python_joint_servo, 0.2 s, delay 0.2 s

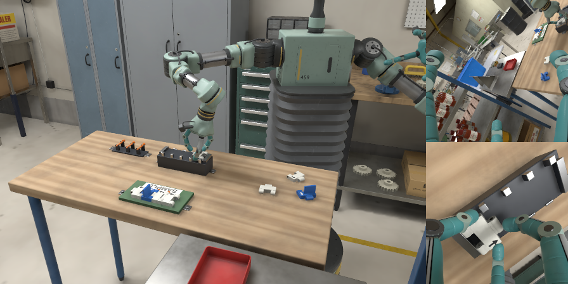R joints 80 76 -91 114 -145 118 -10, 366 -482 975, -11 -27 -96, -98 -13 15, 44, tips 0 -36 147, 15 9 141, -31 20 146. L joints 37 43 26 136 -103 98 -137, 377 219 1321, 49 -86 -12, -83 -42 -37, 142, tips 0 82 147, 71 -41 147, -71 -41 147. Torso joints 444. Base. Camera 1535 -383 1571, -90 -2 -43, -2 100 -1
right.servo_j([1.399, 1.329, -1.589, 1.988, -2.530, 2.065, -0.172])
right.gripper.move(0.044)
right.move_thumb(0.000, -0.036, 0.147)
right.move_index(0.015, 0.009, 0.141)
right.move_middle(-0.031, 0.020, 0.146)
left.servo_j([0.641, 0.750, 0.452, 2.365, -1.803, 1.707, -2.400])
left.gripper.move(0.142)
left.move_thumb(0.000, 0.082, 0.147)
left.move_index(0.071, -0.041, 0.147)
left.move_middle(-0.071, -0.041, 0.147)
torso.move(0.444)
base.move(0.000, 0.000, 0.000)

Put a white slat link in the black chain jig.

right.servo_j([1.394, 1.330, -1.588, 1.988, -2.529, 2.062, -0.164])
right.gripper.move(0.029)
right.move_thumb(0.000, -0.022, 0.143)
right.move_index(0.015, 0.009, 0.142)
right.move_middle(-0.019, 0.001, 0.140)
